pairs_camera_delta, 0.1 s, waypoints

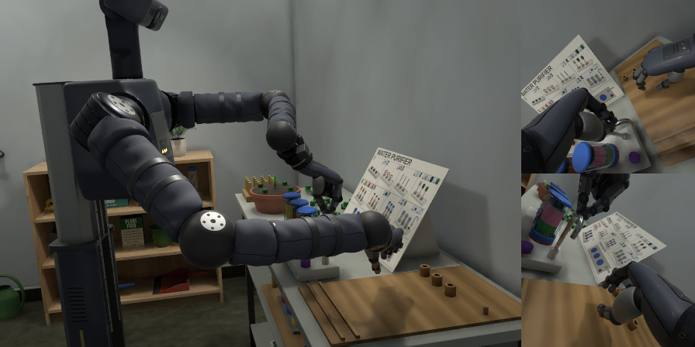R 269 200 1035, 22 80 55, 34 -59 73, 29, tips 15 25 124, 23 69 125, 6 69 125, -10 40 66, -21 39 59. L 166 94 1116, 6 98 20, -97 10 -21, 0, tips 15 -42 124, 23 -49 125, 6 -47 122, -10 -41 59, -22 -41 54. Base. Camera 502, -5 -98 -20

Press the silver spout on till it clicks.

R: position x=+2 y=+1 z=+0 rotation rx=+0.0 ry=-0.2 rz=+0.2 grip=-1 thumb thumb_x=+0 thumb_y=+0 thumb_z=+0 index index_x=+0 index_y=+0 index_z=+0 middle middle_x=+0 middle_y=+0 middle_z=+0 ring ring_x=+0 ring_y=+0 ring_z=-1 little little_x=+0 little_y=+0 little_z=+0 | L: position x=+0 y=+1 z=+2 rotation rx=+0.2 ry=-0.2 rz=+0.9 thumb thumb_x=+0 thumb_y=+2 thumb_z=-1 index index_x=+1 index_y=-5 index_z=+1 middle middle_x=+1 middle_y=-7 middle_z=+3 ring ring_x=+0 ring_y=+0 ring_z=+4 little little_x=+1 little_y=+1 little_z=+2 | base forward=+0 left=+0 turn_left=-0.1
